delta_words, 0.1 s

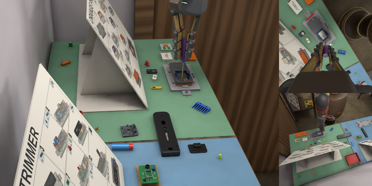R 136 498 1011, 0 100 -1, 88 -1 -47, 14. Base. Camera 1418, 1 53 85, 100 -2 0

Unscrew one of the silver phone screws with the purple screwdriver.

R down 1 away 1 cw 25 close 9 B500500500
